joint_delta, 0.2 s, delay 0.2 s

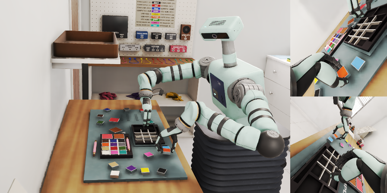R joints 85 32 -58 96 98 -73 14, 495 89 71, 4 4 -100, 13 99 4, 21, tips 13 22 105, 18 56 105, 3 56 105. L joints 17 77 -4 137 78 -85 70, 443 298 41, 0 0 -100, -99 16 0, 28, tips 13 -17 105, 18 -57 105, 4 -58 105. Torso joints 150. Base. Camera 711 1386 626, -15 -94 -31, -99 14 5

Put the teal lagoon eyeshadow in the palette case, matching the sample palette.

R482609453699304439971524t500488500i500512500m500512500 L729436325484525350658484t500495499i500504499m500502500 B500500500
